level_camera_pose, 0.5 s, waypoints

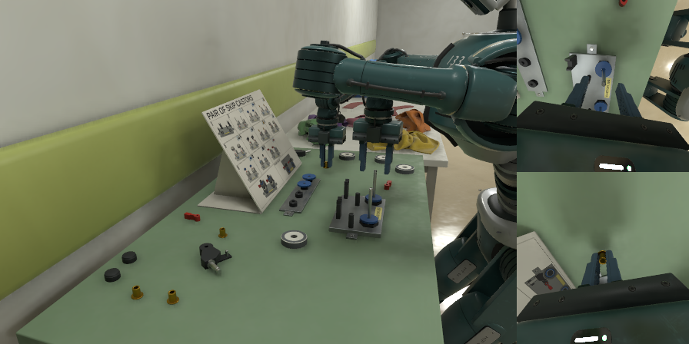R 207 401 1188, 0 100 1, 89 0 -45, 13. L 285 329 922, 0 100 0, 87 0 -49, 50. Base. Camera 1290, -1 34 94, 100 4 0
R552600547500600501589500455013 L571582481500600500587500451050 B500500500

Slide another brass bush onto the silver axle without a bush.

R565582502500600500559500420000 L536585453498600495593500463030
